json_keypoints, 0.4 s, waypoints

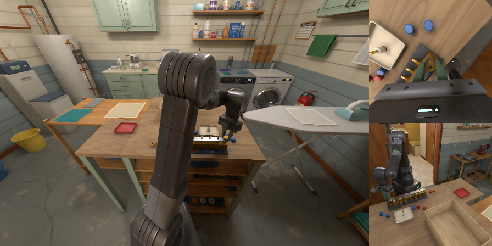R 314 -430 948, 0 0 -100, -95 -31 0, 26. Base. Camera -87 -33 1414, 76 -28 -58, -35 -94 0
{"arm": {"points": [314.0, -430.3, 1068.5, 335.8, -423.3, 948.4, 291.6, -437.5, 948.5]}, "base": [0.0, 0.0, 0.000]}

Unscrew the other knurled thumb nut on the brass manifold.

{"arm": {"points": [313.9, -429.8, 1068.9, 322.6, -425.6, 948.8, 304.5, -434.3, 948.9]}, "base": [-0.1, -0.1, 0.000]}
